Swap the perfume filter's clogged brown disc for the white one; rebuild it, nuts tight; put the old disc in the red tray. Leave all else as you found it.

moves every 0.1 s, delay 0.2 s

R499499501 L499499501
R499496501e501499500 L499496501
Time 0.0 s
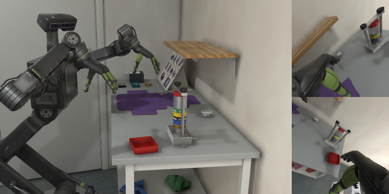C516 R454579561500600501600500495096t515488623i521606624m504606625r487607622l472604602e382574522 L499576645500600500400500506096t515512623i521394624m504394625r487393622l472396602e464554719

R500489501e500491500 L499490501e500490499
R499481502e499482500 L499481502e500483499
R499475502e496473501 L499475502e500478499
R500473502e494469501 L499474501e499476498
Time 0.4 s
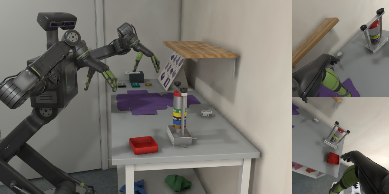C516 R454576561500600501600501495096t515488623i521606624m504606625r487607622l472604602e382572522 L499573645500600500400500506096t515512623i521394624m504394625r487393622l472396602e464552719

R500476502e498476500 L499477501e500479498
R499479501e502483500 L499479501e500480499
R499482501e506491499 L499483501e501482500
R500489501e510501498 L499490501e501488501
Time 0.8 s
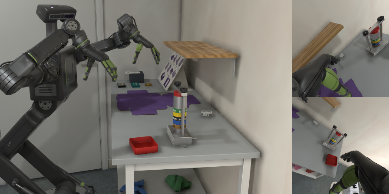C516 R454565561499600501600501495096t515488623i521606624m504606625r487607622l472604602e380559523 L499563646500600500400500506096t515512623i521394624m504394625r487393622l472396602e464542719

Re508505499
hold
hold
hold
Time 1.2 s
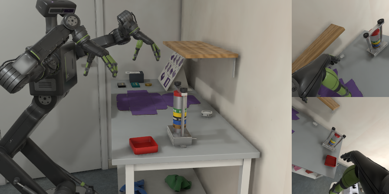C516 R455562561500600501600501495096t515488623i521606624m504606625r487607622l472604602e383557522 L500560645500600500400500506096t515512623i521394624m504394625r487393622l472396602e464537719

hold
B501497499
B505489498
B509479496
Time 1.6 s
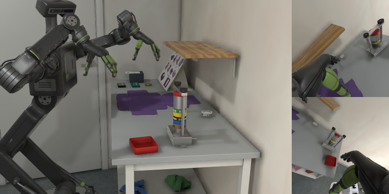C516 R454562561500600501600500495096t515488623i521606624m504606625r487607622l472604602e382557522 L499559645500600500400500506096t515512623i521394624m504394625r487393622l472396602e464537719

B513470494
B516462492
R500501497 B519455491
B521450490
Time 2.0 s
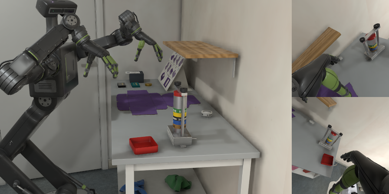C516 R457562551500600501600500493096t515488623i521606624m504606625r487607622l472604602e384557514 L503559634500600500400500507096t515512623i521394624m504394625r487393622l472396602e468537710

B522447489
B523444489
B523445489
B522447489
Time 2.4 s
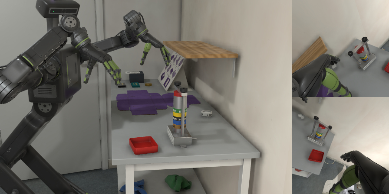C516 R462562524500600501600501490096t515488623i521606624m504606625r487607622l472604602e388558492 L510560606500600500401500510096t515512623i521394624m504394625r487393622l472396602e477537685

B521450490
B519456491
B516463493
B512471494
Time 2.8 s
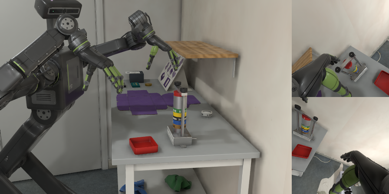C516 R465562498500600501599501487096t515488623i521606624m504606625r487607622l472604602e391557468 L517560578500600500401500513096t515512623i521394624m504394625r487393622l472396602e486537658

B508480496
B504489498
hold
hold
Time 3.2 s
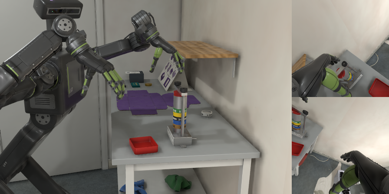C516 R467562485500600501599501485096t515488623i521606624m504606625r487607622l472604602e391557454 L520560564500600500401500515096t515512623i521394624m504394625r487393622l472396602e491537643

hold
hold
hold
hold
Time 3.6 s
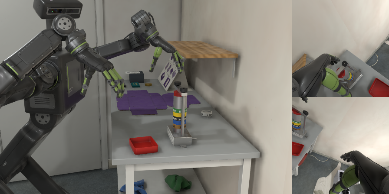C516 R467562486500600501599500485096t515488623i521606624m504606625r487607622l472604602e392557453 L520559565500600500401500515096t515512623i521394624m504394625r487393622l472396602e491537642

hold
hold
L499499502
Lr500502500
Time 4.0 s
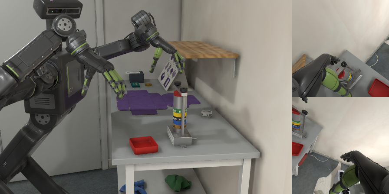C516 R467562485500600501599501485096t515488623i521606624m504606625r487607622l472604602e392557453 L520560564500600500401500515096t515512623i521394624m504394625r487393622l472396602e492537641

Li501500500m501500500r500520501l501508504
Li502500500r501551487l503537506
Li502500500m502500500r502561457l507561486
Lr502540448l506552460
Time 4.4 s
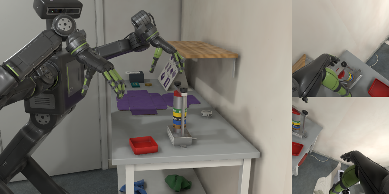C516 R467562485500600501599501485096t515488623i521606624m504606625r487607622l472604602e392557453 L520560564500600500401500515096t515512623i522395624m505394625r487408623l473402605e492537641

Ll504524456
Lr501501488l500503472
Lr500500498l500500492
Lr500500498l501500498
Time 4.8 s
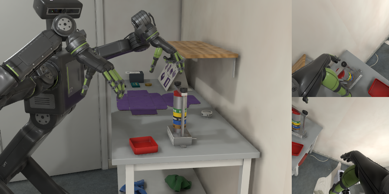C516 R467562485500600501599501485096t515488623i521606624m504606625r487607622l472604602e392557453 L520560564500600500401500515096t515512623i523394624m506394625r490460570l479462566e492537641

R500499502501500500500 Ll501500498
R500501505502500501500 Lr500500498l500500498
R500504510505499502500 Lr500500498l500500499
R499506514508498503500
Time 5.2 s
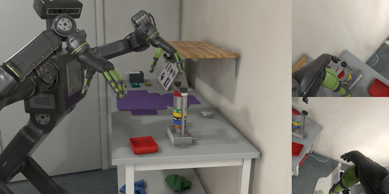C516 R467562485499600502599501486096t515488623i521606624m504606625r487607622l472604602e392557453 L520560564500600500401500515096t515512623i523394624m506394625r490460568l479461561e492537641

R499507518511498504500
R499509523513498505500
R498510527516498507500
R497509531519499508500
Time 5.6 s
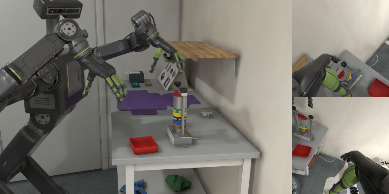C516 R467566492494599516599508488096t515488623i521606624m504606625r487607622l472604602e393558453 L520560564500600500401500515096t515512623i523394624m506394625r490460567l479462560e492537641

R496507534522500510500
R494506537525500512500e503503500
R493503538527501514500e505508499
R493499539529503517500
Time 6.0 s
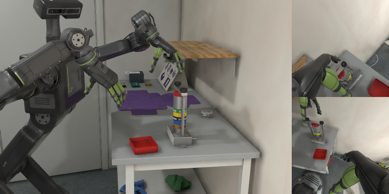C516 R465570507480588544597524495096t515488623i521606624m504606625r487607622l472604602e392557453 L520560564500600500401500515096t515512623i523394624m506394625r490460567l479462560e492537641

R493494539531505520500e502505500
R494489538533507524500e503506500
R498484534535509527500e503505499
R502480529535510530500e502503500 Le499500499
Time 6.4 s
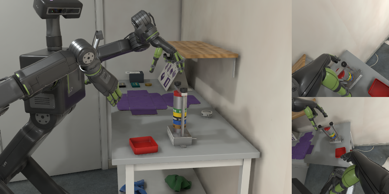C516 R461568525464551578586550507096t515488623i521606624m504606625r487607622l472604602e394560452 L520560564500600500401500515096t515512623i523394624m506394625r490460567l479462560e492537641

R508477523536512534500e502504500
R515475515536514538500e501504499
R523478507536515541500e501503499
R534480499536517543500e502502499
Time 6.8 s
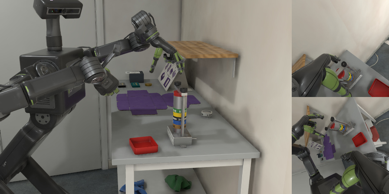C516 R465555537474477594552579533096t515488623i521606624m504606625r487607622l472604602e395563452 L520560564500600500401500515096t515512623i523394624m506394625r490460567l479462560e491537641

R545481491537519546500e504504499
R553483482538521548500e505505499
R555487476536521546500e506505499
R552491473534521543500
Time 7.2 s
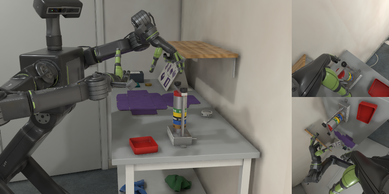C516 R483546533524433571516575565096t515488623i521606624m504606625r487607622l472604602e396564452 L520560564500600500401500515096t515512623i523394624m506394625r490460567l479462560e492536641

R545497472533519540500
R539505473533517539500
R533512474533516538500
R526519477534515538500
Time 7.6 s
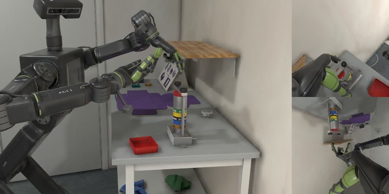C516 R507545519581445520502537593096t515488623i521606624m504606625r487607622l472604602e399567452 L520560564500600500401500515096t515512623i523394624m506394625r490460567l479462560e491537641

R519525481534514538500
R512529486533514537500
R505532491531513535500e509505501
R499535495530513534500e507501500
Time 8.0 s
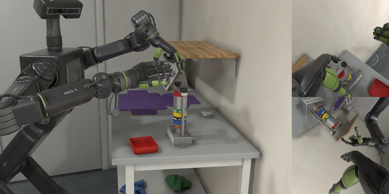C516 R519558507599499484516491598096t515488623i521606624m504606625r487607622l472604602e403569453 L520560564500600500401500515096t515512623i523394624m506394625r490460567l479462560e491537641

R493533499527514533500
R488532503525513532500
R484530505523513530500
R481527506520512528500
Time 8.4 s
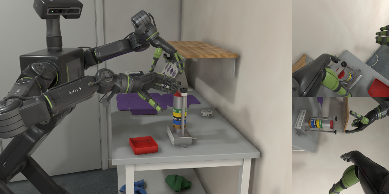C516 R517576505579557477547467581096t515488623i521606624m504606625r487607622l472604602e408571453 L520560564500600500401500515096t515512623i523394624m506394625r490460567l479462560e491537641

R479523508517512527500
R478520509514511525500
R478516508512510522500
R479513507510509520500
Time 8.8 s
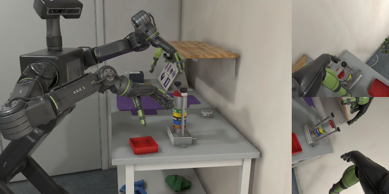C516 R506590509540591488577474558096t515488623i521606624m504606625r487607622l472604602e412572454 L520560564500600500401500515096t515512623i523394624m506394625r490460567l479462560e491537641

R480510507507508518500
R482508506505507515500
R484505505504506512500
R486503504504505510500
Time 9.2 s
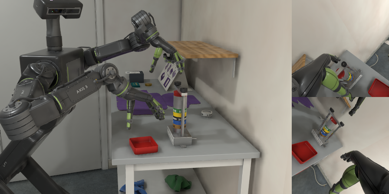C516 R497595511516599496588488546096t515488623i521606624m504606625r487607622l472604602e414572454 L520560564500600500401500515096t515512623i523394624m506394625r490460567l479462560e491537641

R490502503502504508500
R493501502501503505500
R496500502501501503500
hold
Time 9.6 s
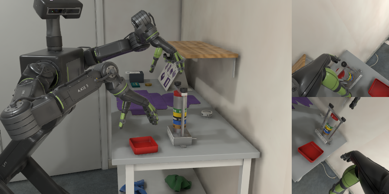C516 R492597512501600500592499539096t515488623i521606624m504606625r487607622l472604602e415572454 L520560564500600500401500515096t515512623i523394624m506394625r490460567l479462560e491537641

hold
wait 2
R500498502
R499497502
hold
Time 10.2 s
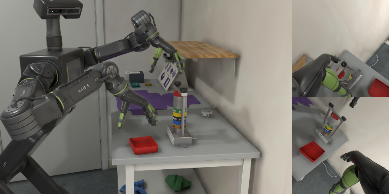C516 R491597512500600500592500539096t515488623i521606624m504606625r487607622l472604602e415572454 L520560564500600500401500515096t515512623i523394624m506394625r490460567l479462560e491537641

hold
L501500502500505500500t500498501i500503501m500502500
L505501502500511500500t500488501i500515501m500512500
L510504502499520499500t500489501m500512500
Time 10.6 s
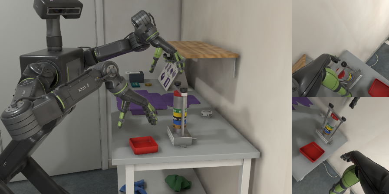C516 R491597513500600500592500539096t515488623i521606624m504606625r487607622l472604602e415572454 L520560564500600500401500516096t515512623i523395624m506394625r490460567l479462560e491537641

L514506502499527499500t500487500i501511500m500512500
L517506502499531499500t500488500i501510500m500512500
L517506501499533499500t500487500i500511500m500512500
R499499501 L517506501498534499500t500486500i500511500m500512500
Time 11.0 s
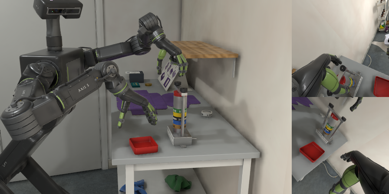C516 R491597513500600500592500539096t515488623i521606624m504606625r487607622l472604602e415572454 L526562564501600499415501553069t515495624i524413626m506411625r490460567l479462560e493544648

L517506502498534499500t500499500i500500499m500504500
L516506502499531498500t500488499i499506499m500506499r500499498l500499498
L514506501499527498500t500497500i500504500m500505500r500500499l500499500
L508506501499519499500t500497500
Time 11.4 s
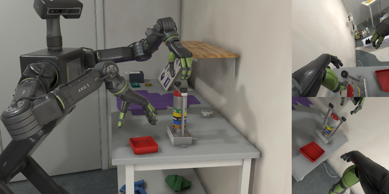C516 R491597513500600500592500539096t515488623i521606624m504606625r487607622l472604602e415572454 L533565564501600497446503584051t515486624i524420625m506420625r490460566l479461560e494550650

L503506502500510499500t501488498i500506500m500507499l501500500
L500503502t502471492i499514497m500514496r500500497l500500497
Lt500502500i500499500m500499500r500500501l500501500
Lr500500501l500500501
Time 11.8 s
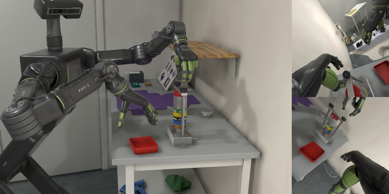C516 R491597513500600500592500539096t515488623i521606624m504606625r487607622l472604602e415572454 L537568564501600496467504594031t516474623i523428625m506429624r490460565l479461559e495554647

L499499501
hold
hold
L498499502
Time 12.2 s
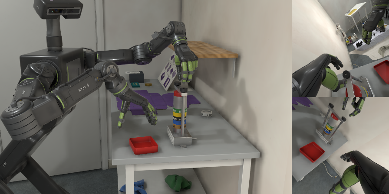C516 R491597513500600500592500539096t515488623i521606624m504606625r487607622l472604602e415572454 L537568564501600497467504594039t515480624i524426625m506426625r490460566l479461560e495554647

L498498503
hold
hold
hold
L501501498t500497500i500501500m500501500
